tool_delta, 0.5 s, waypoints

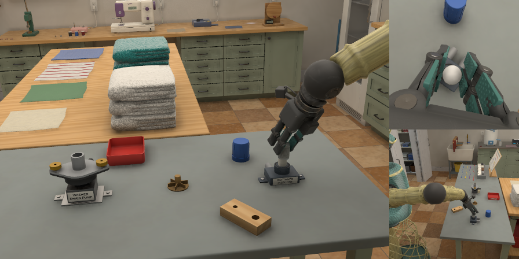R 214 456 980, -26 85 46, 88 1 47, 28. Base. Camera 563, -1 39 92, 100 3 0

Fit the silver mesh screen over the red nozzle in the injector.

R498500504500500500490 B500500500
